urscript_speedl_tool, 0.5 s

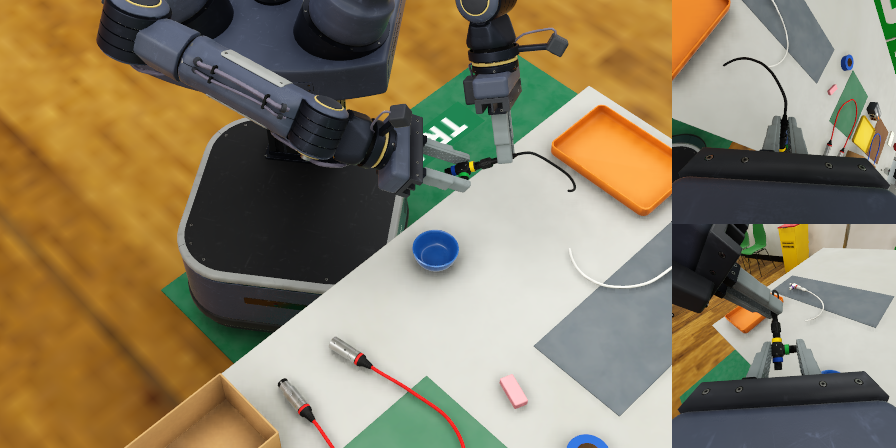R 127 1164 978, 88 47 2, -4 11 -99, 35. L 192 1138 988, 13 82 -55, -28 -50 -82, 10. Camera 1284, -3 79 61, 100 4 0

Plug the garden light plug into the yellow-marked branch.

speedl(in_tool([0.000, 0.000, 0.000, 0.00, 0.00, 0.00]), a=5) # right
rq_move(211) # right
speedl(in_tool([0.010, -0.001, -0.001, -0.22, 0.00, 0.02]), a=5) # left
rq_move(255) # left
